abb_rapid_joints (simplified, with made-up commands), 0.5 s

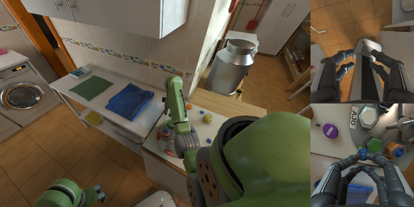R joints 19 -4 63 57 115 154 -43, 503 -342 127, 2 0 -100, -75 67 -1, 6, tips 18 -8 146, 18 14 146, -18 4 147, -18 -6 147. L joints -3 -66 61 119 118 150 -128, 243 188 99, 0 0 -100, 36 -93 0, 40, tips 18 28 147, 18 -28 146, -18 -28 146, -18 28 147. Torso joints 783. Base. Camera 102 -36 759, 61 -30 -74, -45 -89 0
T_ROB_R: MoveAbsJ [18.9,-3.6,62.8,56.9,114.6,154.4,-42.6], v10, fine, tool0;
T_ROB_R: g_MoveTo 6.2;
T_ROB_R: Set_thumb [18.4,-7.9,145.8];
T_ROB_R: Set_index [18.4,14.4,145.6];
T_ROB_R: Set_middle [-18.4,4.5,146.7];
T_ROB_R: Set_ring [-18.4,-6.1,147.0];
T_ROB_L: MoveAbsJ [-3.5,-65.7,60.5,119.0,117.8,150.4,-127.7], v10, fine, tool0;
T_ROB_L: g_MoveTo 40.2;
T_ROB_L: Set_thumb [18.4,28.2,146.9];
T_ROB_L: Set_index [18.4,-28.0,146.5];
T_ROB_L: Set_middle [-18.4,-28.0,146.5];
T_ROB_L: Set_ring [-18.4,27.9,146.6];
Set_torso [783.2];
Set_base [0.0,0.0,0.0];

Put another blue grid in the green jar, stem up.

T_ROB_R: MoveAbsJ [17.9,-16.1,72.4,60.1,110.9,158.2,-47.6], v100, fine, tool0;
T_ROB_R: g_MoveTo 0.0;
T_ROB_R: Set_thumb [18.4,0.1,141.8];
T_ROB_R: Set_index [18.4,1.4,140.6];
T_ROB_R: Set_middle [-18.4,-10.5,138.7];
T_ROB_R: Set_ring [-18.4,9.9,139.0];
T_ROB_L: MoveAbsJ [-3.4,-65.6,60.5,119.0,117.8,150.4,-127.7], v10, fine, tool0;
T_ROB_L: g_MoveTo 39.7;
T_ROB_L: Set_index [18.4,-27.6,146.7];
T_ROB_L: Set_middle [-18.4,-27.6,146.7];
T_ROB_L: Set_ring [-18.4,28.2,146.7];
Set_base [-0.1,-0.1,0.0];
